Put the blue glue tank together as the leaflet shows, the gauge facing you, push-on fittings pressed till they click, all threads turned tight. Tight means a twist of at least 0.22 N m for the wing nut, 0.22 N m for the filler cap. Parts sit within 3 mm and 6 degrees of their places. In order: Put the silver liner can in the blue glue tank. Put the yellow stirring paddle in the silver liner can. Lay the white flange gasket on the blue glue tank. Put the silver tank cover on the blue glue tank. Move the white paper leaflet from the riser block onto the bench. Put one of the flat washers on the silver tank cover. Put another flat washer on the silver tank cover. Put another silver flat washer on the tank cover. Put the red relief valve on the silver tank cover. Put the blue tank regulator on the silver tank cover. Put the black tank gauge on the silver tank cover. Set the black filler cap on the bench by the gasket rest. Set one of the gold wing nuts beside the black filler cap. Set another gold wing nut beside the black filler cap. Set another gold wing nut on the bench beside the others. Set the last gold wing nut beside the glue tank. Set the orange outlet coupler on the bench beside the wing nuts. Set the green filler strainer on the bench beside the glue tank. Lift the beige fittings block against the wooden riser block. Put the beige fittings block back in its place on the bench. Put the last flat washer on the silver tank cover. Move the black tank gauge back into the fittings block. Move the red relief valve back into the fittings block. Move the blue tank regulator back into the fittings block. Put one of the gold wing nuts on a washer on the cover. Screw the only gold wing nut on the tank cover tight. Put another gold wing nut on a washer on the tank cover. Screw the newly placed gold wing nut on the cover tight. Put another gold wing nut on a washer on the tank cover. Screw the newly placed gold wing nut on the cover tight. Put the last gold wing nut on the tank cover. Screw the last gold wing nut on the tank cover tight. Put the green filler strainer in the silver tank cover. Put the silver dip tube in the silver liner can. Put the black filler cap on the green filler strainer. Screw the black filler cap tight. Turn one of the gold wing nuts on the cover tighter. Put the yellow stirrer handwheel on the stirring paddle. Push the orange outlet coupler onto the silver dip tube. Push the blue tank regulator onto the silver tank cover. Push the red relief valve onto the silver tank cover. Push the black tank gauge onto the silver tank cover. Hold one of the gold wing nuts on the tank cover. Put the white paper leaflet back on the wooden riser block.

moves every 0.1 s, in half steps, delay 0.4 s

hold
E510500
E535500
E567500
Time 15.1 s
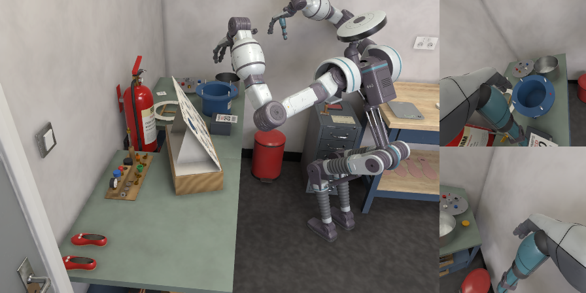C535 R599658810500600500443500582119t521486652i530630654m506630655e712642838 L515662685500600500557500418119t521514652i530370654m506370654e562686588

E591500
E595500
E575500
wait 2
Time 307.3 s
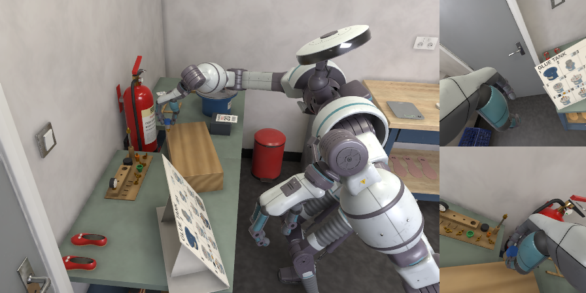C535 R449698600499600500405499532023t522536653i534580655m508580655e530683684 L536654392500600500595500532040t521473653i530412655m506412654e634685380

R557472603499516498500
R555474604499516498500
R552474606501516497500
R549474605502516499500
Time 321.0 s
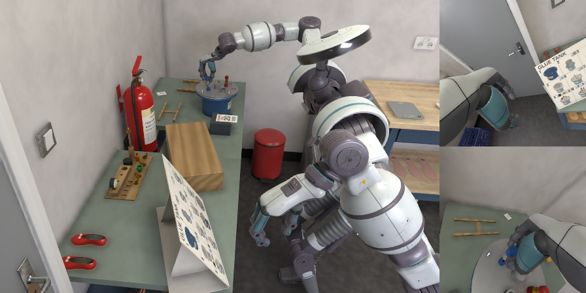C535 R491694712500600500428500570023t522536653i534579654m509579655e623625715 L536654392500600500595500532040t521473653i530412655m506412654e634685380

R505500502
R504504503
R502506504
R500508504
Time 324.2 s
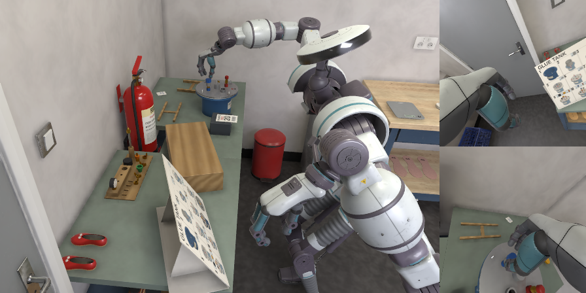C535 R488684705500600500427500568033t522531653i534584654m509584655e622626715 L536654392500600500595500532040t521473653i530412655m506412654e634685380

R448506398499492498500
R447508396499492498500
R447510396500492500500e386584480
R448512398500490500500
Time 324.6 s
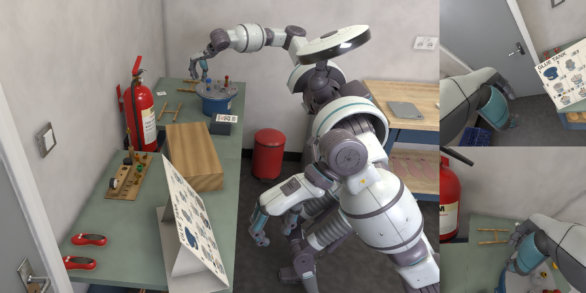C535 R479682687500600500425499566033t522531653i534584654m509584654e605637718 L536654392500600500595500532040t521473653i530412655m506412654e634685380

R448512398500488500500
R448516398500488500500
R448518398500488500500
R449518400500488500500
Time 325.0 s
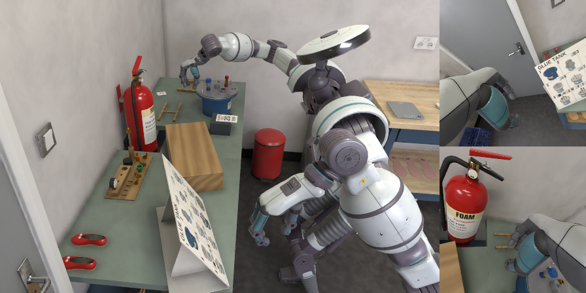C535 R468684663500600500421500561033t522531653i534584654m509584654e582655716 L535654392500600500595500532040t521473653i530412655m506412654e634685380

R449518400500488500500e408542446
R449518400500486500500e415534444
R447518399500486500500e416530439
R447520399500486500500
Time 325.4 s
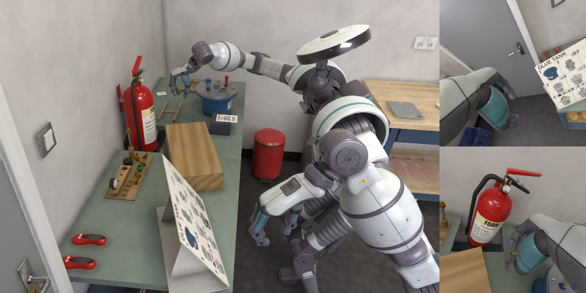C535 R457687642500600500416500554033t522531653i534584654m509584654e560669707 L536654392500600500595500532040t521473653i530412655m506412654e634685380

R448522401499486503500
R448520401499486503500
R448520401498486501500e433520432
R448520401500488500500e435512431
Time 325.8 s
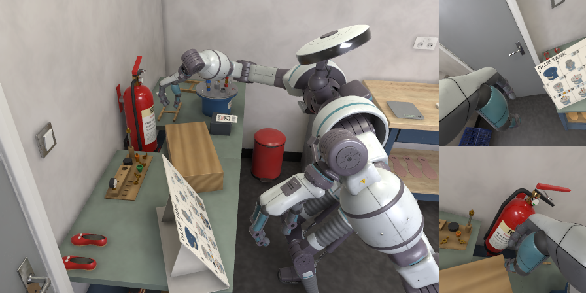C535 R446691622501600500411501546033t522531653i534584654m509584654e541677695 L536654392500600500595500532040t521473653i530412655m506412654e634685380

R448522401501488502500
R448520401499488503500
R448522401498488501500
R449522403498488501500
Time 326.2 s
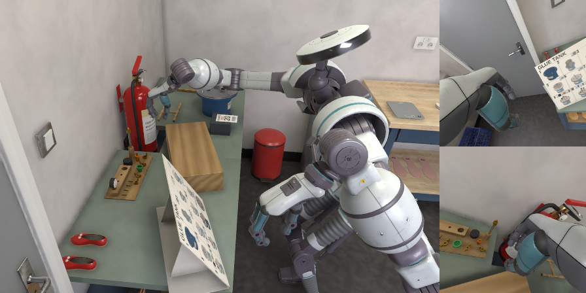C535 R437694604500600500408500538033t522531653i534584654m509584654e526682681 L536654392500600500595500532040t521473653i530412655m506412654e634685380

R449524403499490503500e455508422
R447524404499490503500e457502421
R446524402499492503500e457500418
R446526402498492501500
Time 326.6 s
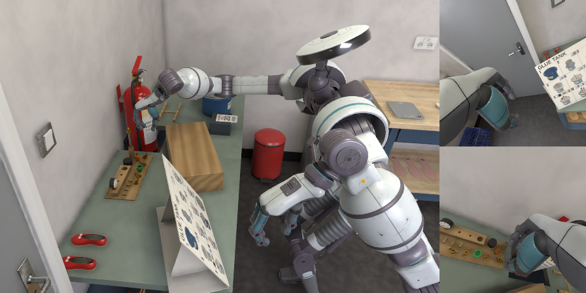C535 R425699581501600500404501529033t522531653i534584654m509585654e513685665 L536654392500600500595500532040t521473653i530412655m506412654e634685380

R447528404499492503500
R445526405499494503500
R448532405499494503500
R449536407e476496411
